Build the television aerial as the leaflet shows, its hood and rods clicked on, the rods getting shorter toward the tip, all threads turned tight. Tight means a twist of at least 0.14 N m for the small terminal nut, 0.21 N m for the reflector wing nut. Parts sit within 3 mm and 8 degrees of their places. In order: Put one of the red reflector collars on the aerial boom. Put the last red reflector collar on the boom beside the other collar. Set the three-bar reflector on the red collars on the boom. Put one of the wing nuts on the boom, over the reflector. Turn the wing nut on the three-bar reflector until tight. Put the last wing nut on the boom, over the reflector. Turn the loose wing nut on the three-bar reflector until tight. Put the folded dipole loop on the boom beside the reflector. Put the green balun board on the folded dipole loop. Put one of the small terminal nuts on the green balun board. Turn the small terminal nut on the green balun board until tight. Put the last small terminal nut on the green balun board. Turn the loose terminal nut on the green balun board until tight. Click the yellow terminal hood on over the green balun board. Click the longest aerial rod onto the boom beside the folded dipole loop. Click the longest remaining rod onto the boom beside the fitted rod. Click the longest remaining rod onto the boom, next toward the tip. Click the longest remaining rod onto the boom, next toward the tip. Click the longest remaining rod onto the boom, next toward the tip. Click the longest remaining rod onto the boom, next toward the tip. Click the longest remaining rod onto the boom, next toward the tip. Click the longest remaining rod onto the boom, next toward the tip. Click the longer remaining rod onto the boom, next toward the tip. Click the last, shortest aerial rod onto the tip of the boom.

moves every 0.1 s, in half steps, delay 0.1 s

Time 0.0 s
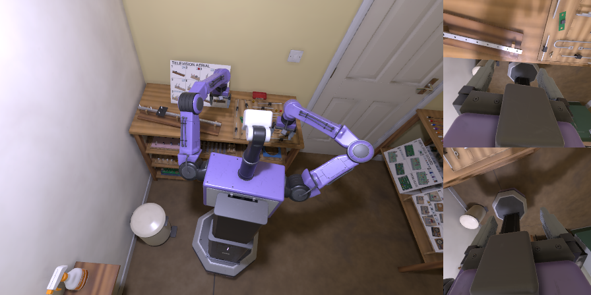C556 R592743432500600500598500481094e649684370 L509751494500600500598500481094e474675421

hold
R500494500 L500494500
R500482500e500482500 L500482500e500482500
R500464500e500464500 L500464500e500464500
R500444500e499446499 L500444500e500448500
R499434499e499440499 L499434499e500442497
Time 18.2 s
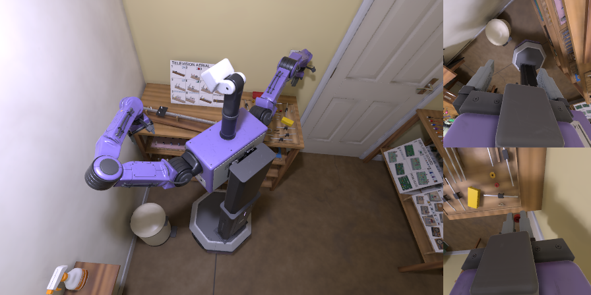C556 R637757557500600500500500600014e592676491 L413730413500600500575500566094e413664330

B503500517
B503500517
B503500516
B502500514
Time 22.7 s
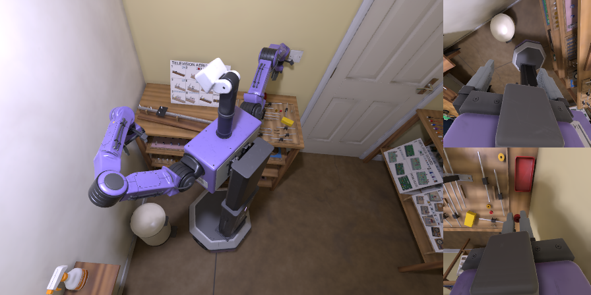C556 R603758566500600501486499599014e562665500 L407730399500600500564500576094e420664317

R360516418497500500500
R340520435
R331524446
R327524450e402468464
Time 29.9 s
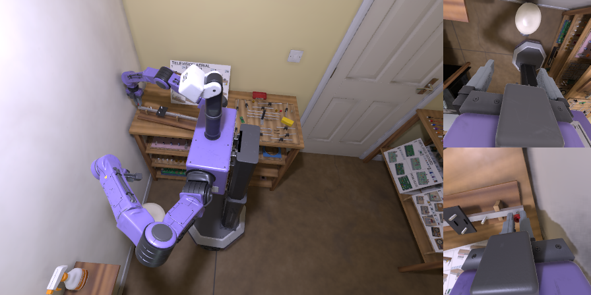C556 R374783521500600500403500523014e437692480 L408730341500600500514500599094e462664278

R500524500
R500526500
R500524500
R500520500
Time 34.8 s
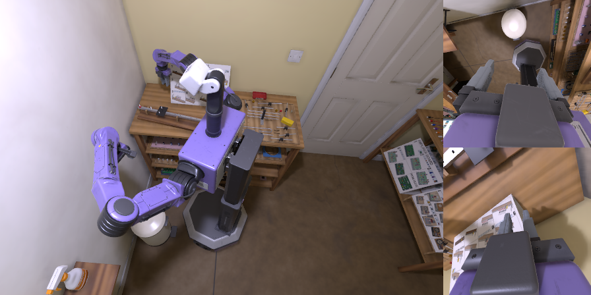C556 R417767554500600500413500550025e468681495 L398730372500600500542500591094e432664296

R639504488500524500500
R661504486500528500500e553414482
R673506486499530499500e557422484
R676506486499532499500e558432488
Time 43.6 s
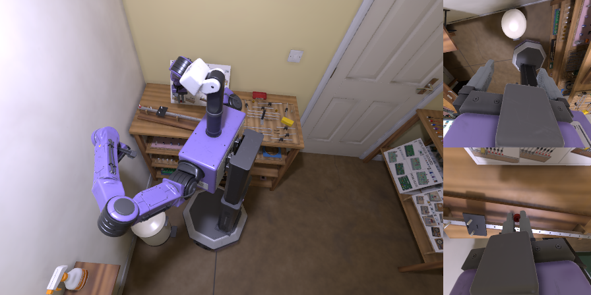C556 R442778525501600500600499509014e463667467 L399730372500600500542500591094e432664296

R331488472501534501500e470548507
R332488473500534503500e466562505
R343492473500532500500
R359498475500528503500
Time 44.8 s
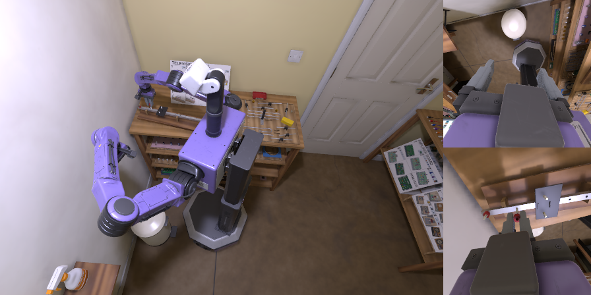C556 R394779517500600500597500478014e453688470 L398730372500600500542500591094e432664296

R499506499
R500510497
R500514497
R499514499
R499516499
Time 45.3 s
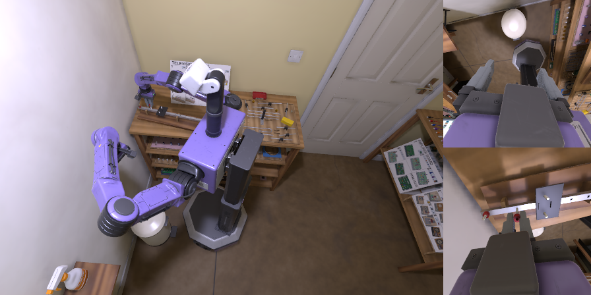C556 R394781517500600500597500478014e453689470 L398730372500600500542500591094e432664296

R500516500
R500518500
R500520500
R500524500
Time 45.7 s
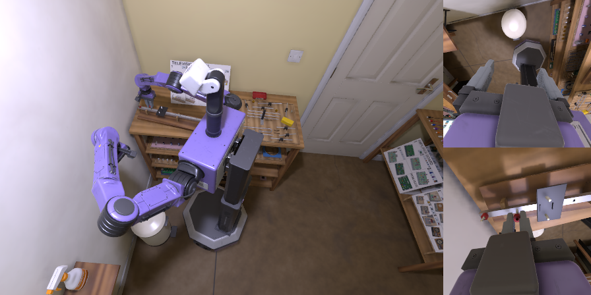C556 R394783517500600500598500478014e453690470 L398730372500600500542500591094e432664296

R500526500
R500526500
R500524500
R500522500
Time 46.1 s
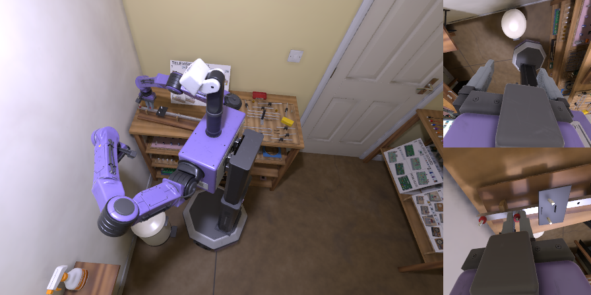C556 R394787517500600500598500478014e452692471 L398730372500600500542500591094e432664296

R500516500
R500510500
hold
hold
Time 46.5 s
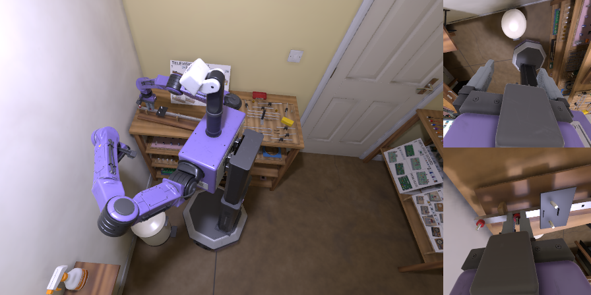C556 R394790517500600500598500478014e452694472 L398730372500600500542500591094e432664296

hold
R500502500500500500511
hold
hold
hold
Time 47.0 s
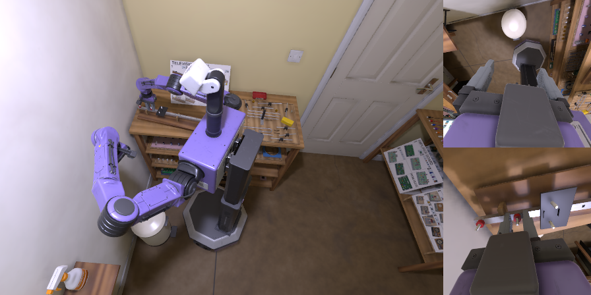C556 R394790517500600500598500478025e452694472 L398730372500600500542500591094e432664296

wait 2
R501474501
R506446500
R527416502500504500500
R557408504500508500500
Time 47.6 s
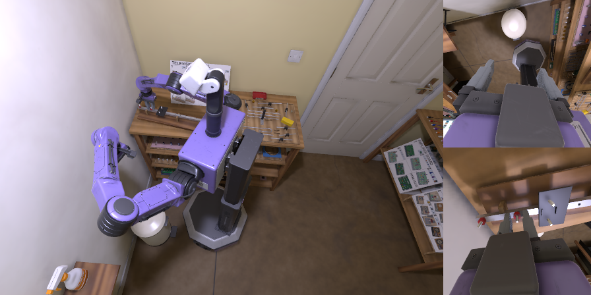C556 R394786517500600500597500478025e452692471 L398730372500600500542500591094e432664296

R599426507500518500500e536390477
R633454511500526500500e546392481
R658478511499532499500e555396497
R668492513499536499500e558408502
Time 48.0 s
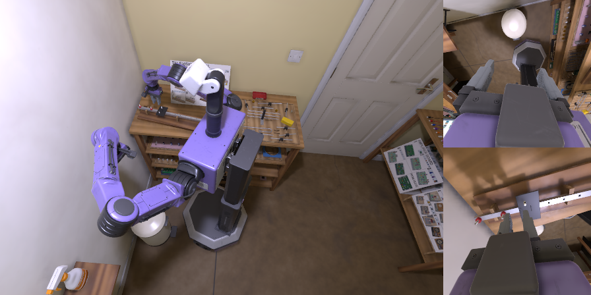C556 R412775519499600501594501466025e459672467 L398730372501600500542500591094e432664296

R672496511499536499500
R675498511500538497500
R675498511500538497500
R675500511500538497500
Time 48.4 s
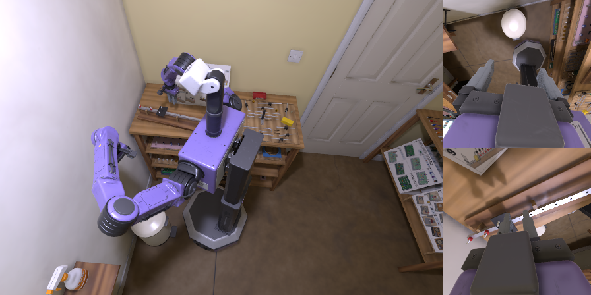C556 R439774521499600501586501448025e468660468 L398730372501600500542500591094e432664296

R674500513499538499500
R674500513499538499500e555460525
R675500514499538499500e553466526
R677498513499536499500e555470531
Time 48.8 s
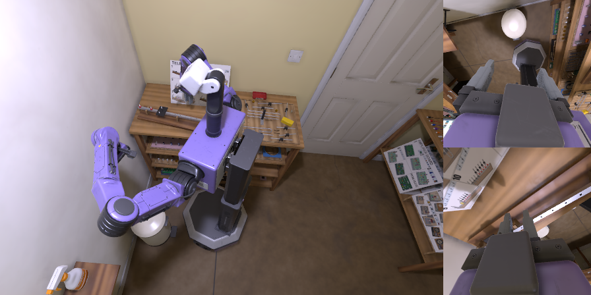C556 R462774523499600500575501434025e475654471 L398730372501600500542500591094e432664296

R674498513501538499500
R674498513501538499500
R675500511500538497500
R677500510499538499500
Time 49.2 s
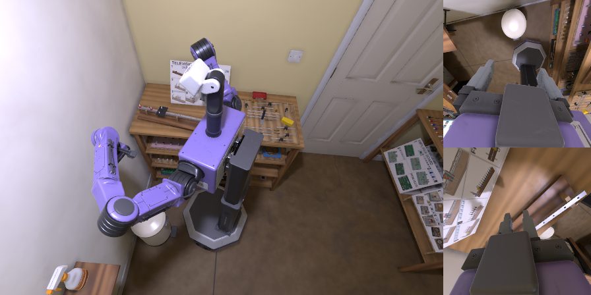C556 R489774525499600501560501420025e485650477 L398730372501600500542500591094e432664296

R675500506499536499500
R674500501499538499500
R674500493500538497500
R676500489500538497500
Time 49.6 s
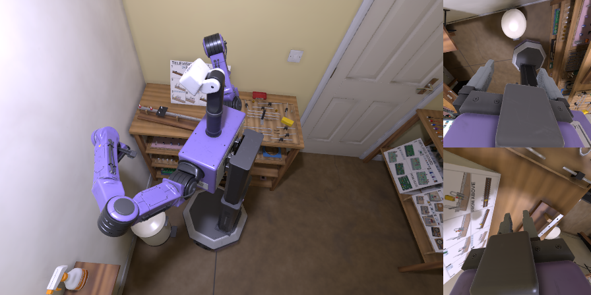C556 R519773526499600500541500409025e501647487 L398730372500600500542500591094e432664296

R674500482500538497500e564508541
R676500477500538497500e550518546
R676500475500538497500e536530554
R674498473500536497500e534540561
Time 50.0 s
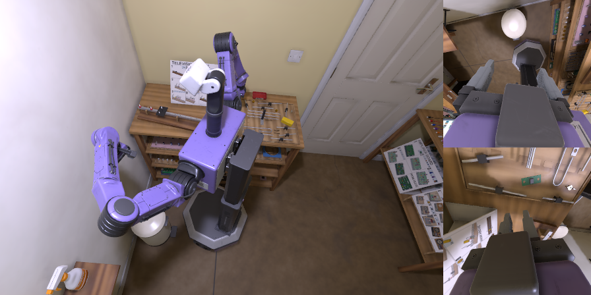C556 R546774523499600500521500402025e511649494 L399730372500600500542500591094e432664296

R674498473500536497500e541548566
R674496473500536497500e551554567
R667496474500536497500e555560566
R655498476500532497500e558562560
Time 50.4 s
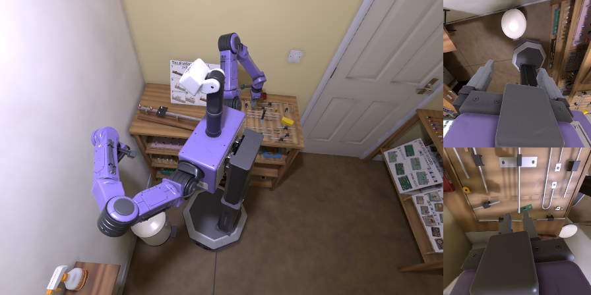C556 R569773520499600500504500400025e516654501 L398730372501600500542500591094e432664296

R618506481500524497500e552554548
R579514487500516497500e538546536
R543516492e519536526
R523512495e505526520
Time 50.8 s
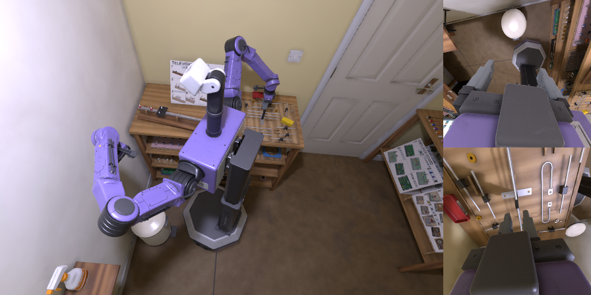C556 R587775517499600500491500400025e525663510 L399730372500600500542500591094e432664296

R510506499501502499500e498516513
hold
hold
hold
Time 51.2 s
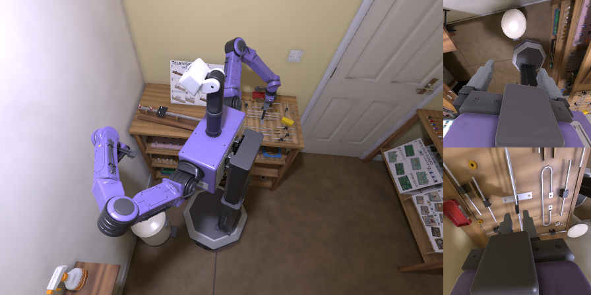C556 R589776517500600500490500401025e526666512 L398730372500600500542500591094e432664296

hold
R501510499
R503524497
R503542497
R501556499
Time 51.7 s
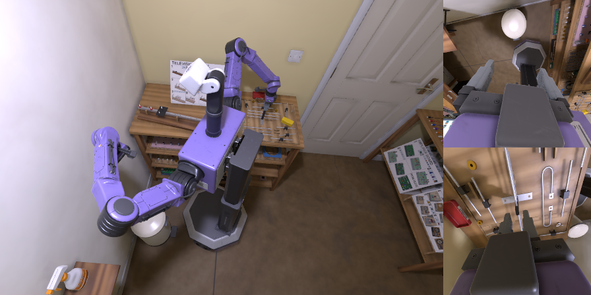C556 R589778516500600500490500401025e526667512 L398730372500600500542500591094e432664296

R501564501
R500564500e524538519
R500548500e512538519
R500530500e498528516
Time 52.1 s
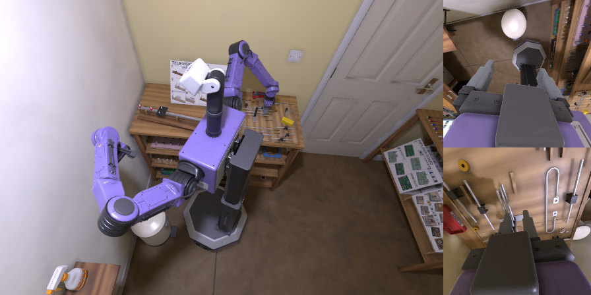C556 R590788516500600500490500401025e531673515 L399730372500600500542500591094e432664296

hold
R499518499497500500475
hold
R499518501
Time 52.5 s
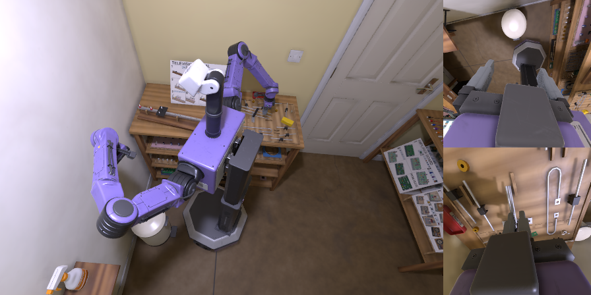C556 R590788516500600502490502401000e531674516 L398730372501600500542499591094e432664296

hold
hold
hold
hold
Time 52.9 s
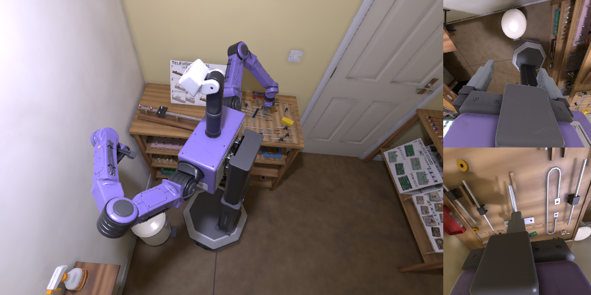C556 R590788516500600501490501401000e530674516 L398730372501600500542499591094e432664296

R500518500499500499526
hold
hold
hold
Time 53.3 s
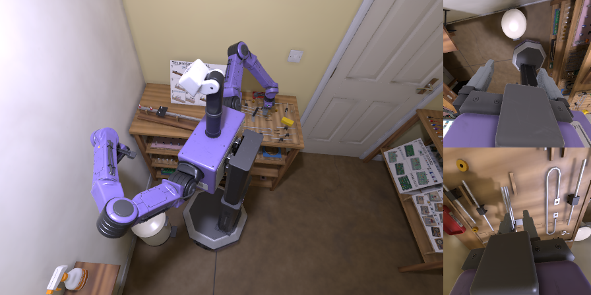C556 R590788516500600502490502401026e530674516 L398730372501600500542499591094e432664296

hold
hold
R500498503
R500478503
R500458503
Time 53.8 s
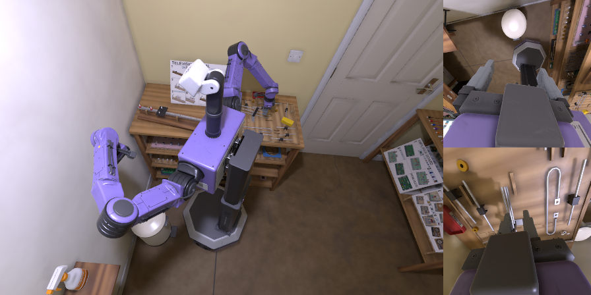C556 R590788516500600501490501401026e530674516 L398730372500600500542499591094e432664296

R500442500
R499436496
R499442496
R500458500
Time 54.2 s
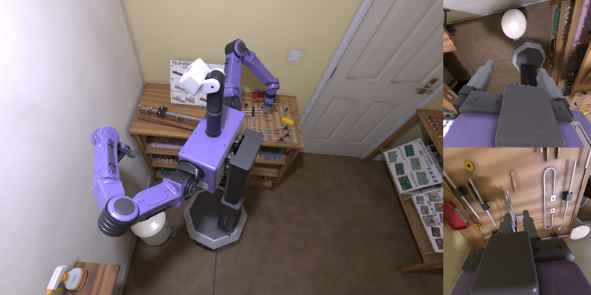C556 R589779516501600501490501400026e526670514 L398730372500600500542500591094e432664296

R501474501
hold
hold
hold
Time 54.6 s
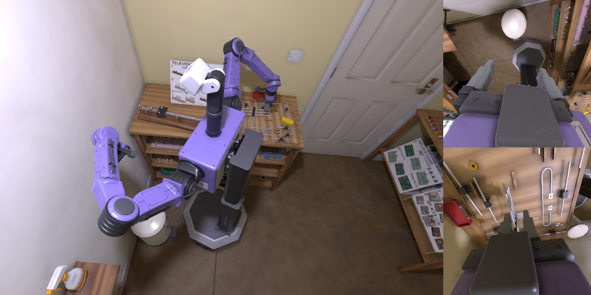C556 R590775517500600500490500400026e524668513 L399730372500600500542500591094e432664296

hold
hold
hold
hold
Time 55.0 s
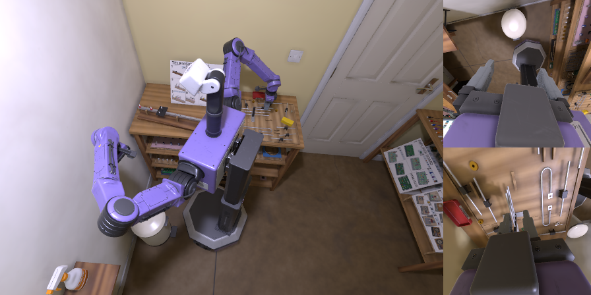C556 R590775516500600500490500400026e524668513 L398730372500600500542500591094e432664296

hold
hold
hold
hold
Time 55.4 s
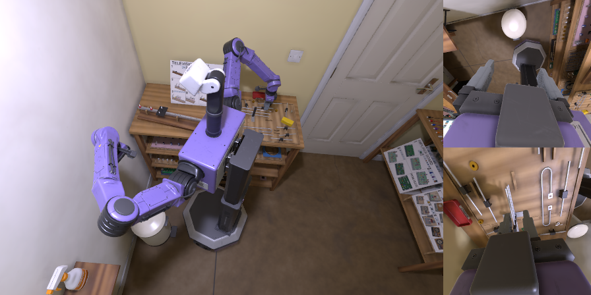C556 R590775516500600500490500400026e524668513 L398730372500600500542500591094e432664296

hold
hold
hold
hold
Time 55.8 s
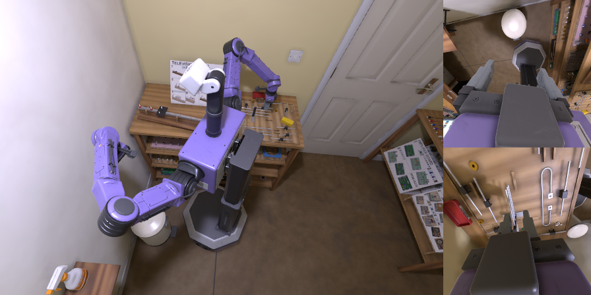C556 R590775516500600500490500400026e524668513 L398730372500600500542500591094e432664296

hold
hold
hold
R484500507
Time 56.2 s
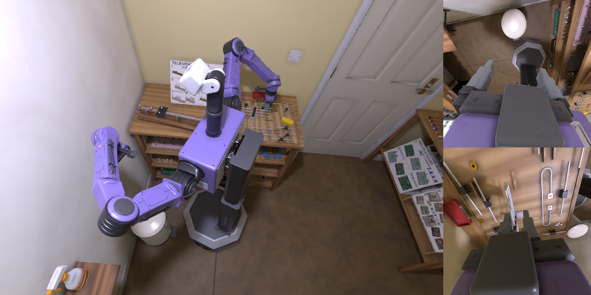C556 R590775516500600500490500400026e524668513 L398730372500600500542500591094e432664296

R466502514
R439502523
R423504530
R425504528
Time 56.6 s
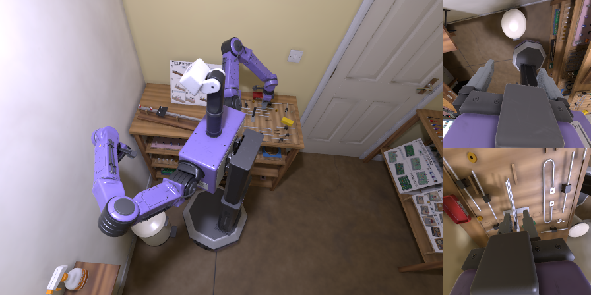C556 R584775519500600500490500401026e521667512 L399730372500600500542500591094e432664296

R437502524
R457502516499502501500
R476500510
hold
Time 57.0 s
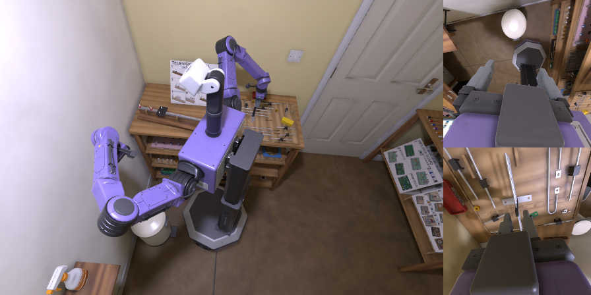C556 R574776522501600500490500401026e514664510 L398730372500600500542500591094e432664296

R496500501
hold
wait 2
R500510500
R501524501e508514511
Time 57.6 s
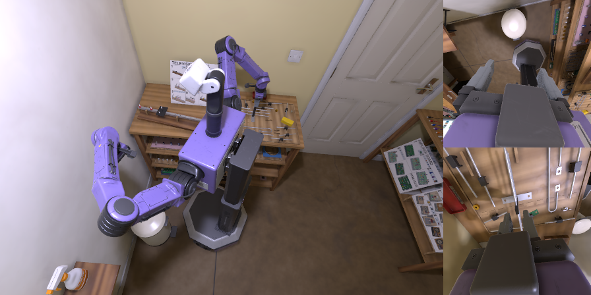C556 R573776523500600500489500401026e513664510 L398730372500600500542500591094e432664296

R500544500e518522519
R500558500e527528522
R500564500e532528522
R500562500e534528520
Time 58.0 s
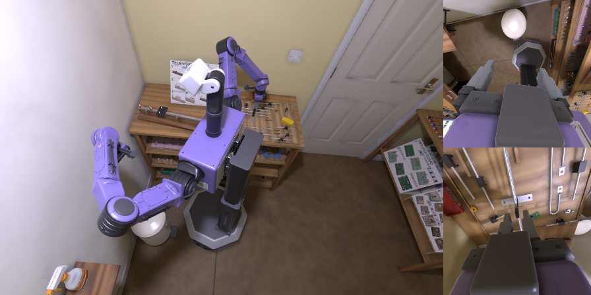C556 R574781523500600500489500401026e515667512 L398730372500600500542500591094e432664296

R500548500e525522515
R500530500e517514509
Re507506504
hold
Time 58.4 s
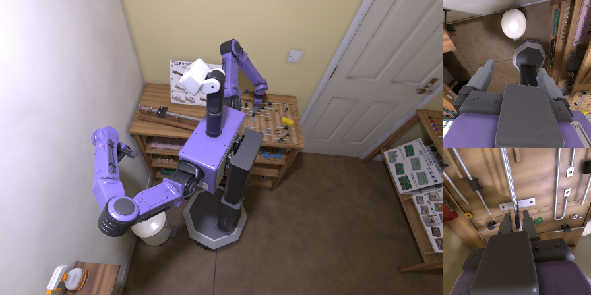C556 R574789523500600499489499401026e520671515 L399730372500600500542500591094e432664296

hold
hold
hold
R500500500500498500474
hold
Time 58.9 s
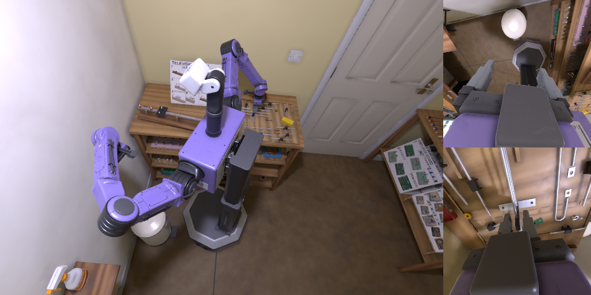C556 R574790523500600500489500401026e520671515 L398730372500600500542500591094e432664296

hold
hold
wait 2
R499472499
R494444500
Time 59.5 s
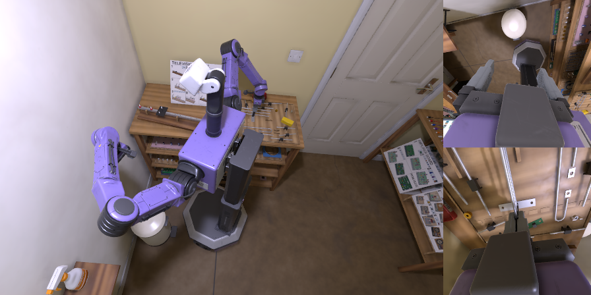C556 R573790523500600500490500401007e520671515 L398730372500600500542500591094e432664296

R477410502500496500500
R452390505500490500500
R415390507500482500500e389440429
R384400509500474500500e374446413
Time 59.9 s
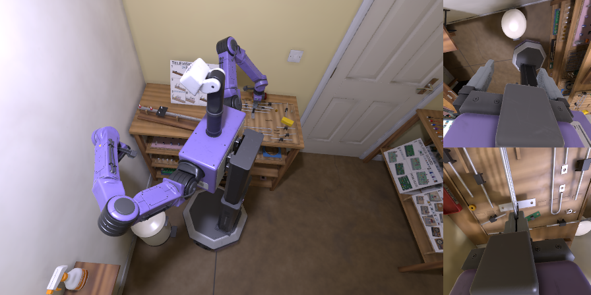C556 R571779523500600500492500400007e513665510 L399730372500600500542500591094e432664296

R360416510499466501500e372454399
R347426512499464501500e377462388
R343434510499462501500e387472378
R339444506499462501500e400480374
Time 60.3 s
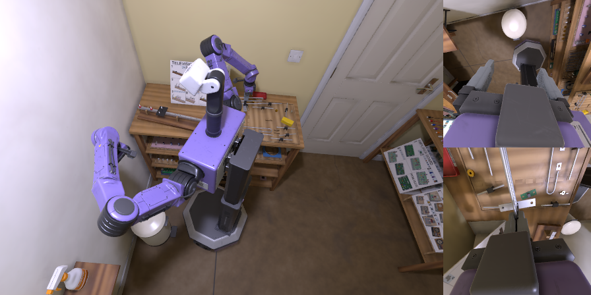C556 R551764525501600500507500400007e493657496 L398730372500600500542500591094e432664296

R336456503499462501500e414490374
R332468499499462501500e427496379
R330480497499462501500e438504384
R329492493499462501500e451510395
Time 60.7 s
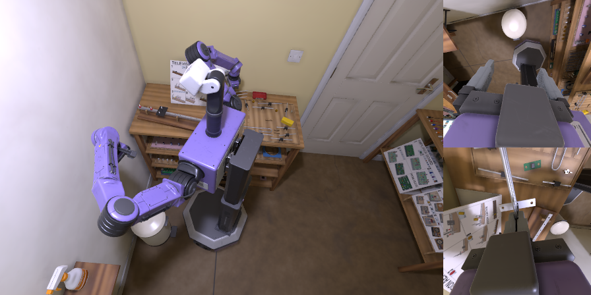C556 R526756526501600500527500404007e478654476 L398730372500600500542500591094e432664296

R328500492499462501500e475500408
R326504490500462503500e505480428
R326504490500462503500e532464452
R328502492500462503500e546460478
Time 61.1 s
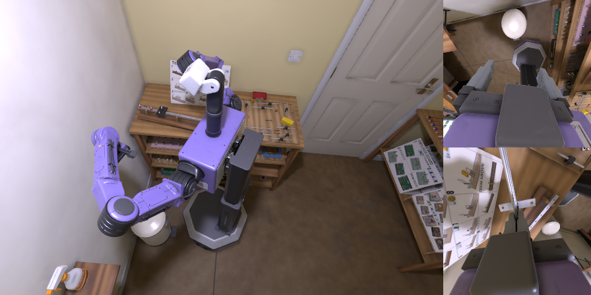C556 R499756525501600500546499411007e472655460 L398730372500600500542500591094e432664296

R326500493500462503500e534472492
R323500493500462503500e523484506
R322502491500462503500e504498516
R322504491500462503500e494508525
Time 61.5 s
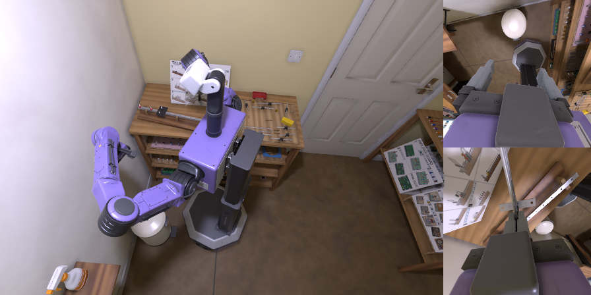C556 R473756524501600500563499423007e477650457 L399730372500600500542500591094e432664296

R322502491500462503500
R323504490500462503500e471528531
R323502490500462503500e467536535
R323504490500462503500
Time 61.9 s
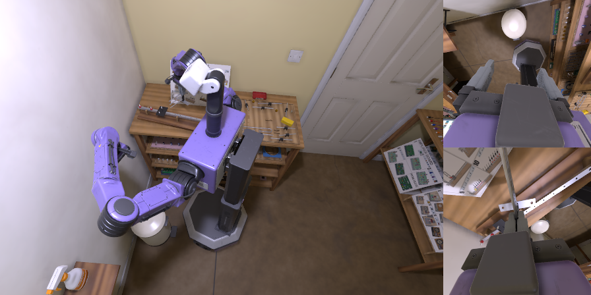C556 R446757523501600500578499437007e474653461 L398730372500600500542500591094e432664296

R325502491500462503500
R325504491500462503500
R325504491500462503500
R326504490500462503500
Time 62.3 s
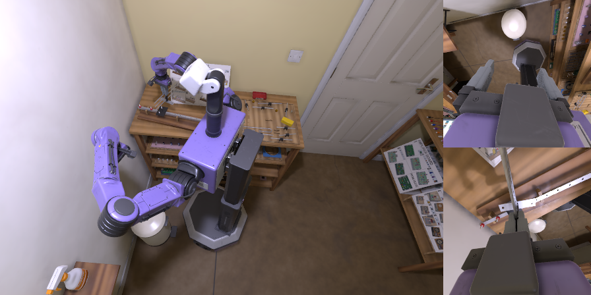C556 R419758521502600500589498454007e467662466 L398730372500600500542500591094e432664296

R336506492501466504500
R352510493501470504500
R391522497501478504500
R431530497
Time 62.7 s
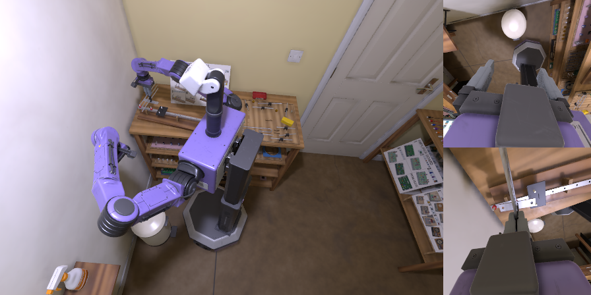C556 R390759519501600500597499474007e456683476 L398730372500600500542500591094e433664296

R465528501500494503500
R483520500
hold
R497504500
